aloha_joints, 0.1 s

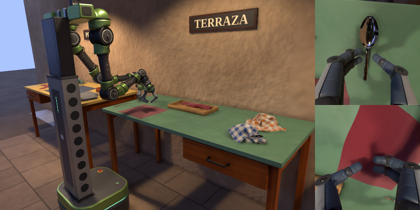R joints -8 -3 113 -34 -92 -121, 465 -221 882, -3 4 -100, -54 84 5, 22, tips 0 -20 130, 12 19 131, -12 19 131. L joints -11 25 67 -9 -53 -166, 679 116 829, 0 1 -100, 100 -1 0, 23, tips 0 20 146, 12 -19 147, -12 -19 147. Torso joints 660. Base. Camera -742 -1586 1355, 67 70 -26, 72 -70 -4
[-0.198, 0.439, 1.168, -0.157, -0.926, -2.904, 0.18, 0.000, 0.020, 0.146, 0.012, -0.019, 0.147, -0.012, -0.019, 0.147, -0.144, -0.046, 1.973, -0.586, -1.614, -2.115, 0.17, 0.000, -0.020, 0.130, 0.012, 0.019, 0.131, -0.012, 0.019, 0.131, 0.660, 0.000, 0.000, 0.000]

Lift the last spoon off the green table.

[-0.198, 0.438, 1.147, -0.160, -0.904, -2.898, 0.18, 0.000, 0.020, 0.146, 0.012, -0.019, 0.147, -0.012, -0.019, 0.147, -0.144, -0.046, 1.973, -0.586, -1.614, -2.115, 0.17, 0.000, -0.020, 0.130, 0.012, 0.020, 0.130, -0.012, 0.019, 0.130, 0.660, 0.000, 0.000, 0.000]
